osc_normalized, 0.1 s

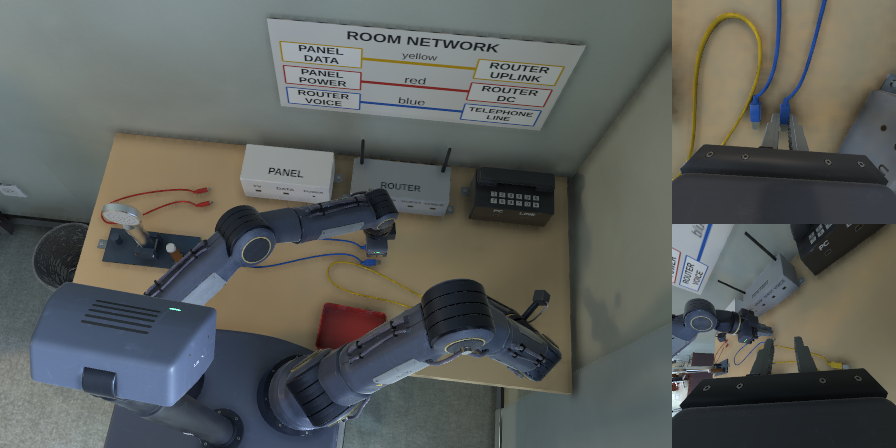R 316 -481 181, 68 44 -59, -6 -76 -64, 29. L 453 -264 16, 0 0 -100, 99 16 0, 12. Base. Camera -102 -260 1471, 38 6 -92, 13 -99 -1

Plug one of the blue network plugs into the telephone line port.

[0.000, 0.000, 0.000, 0.000, 0.000, 0.000, 0.48, -0.033, -0.008, 0.077, -0.004, 0.002, 0.007, 1.00, 0.000, 0.000, 0.000]
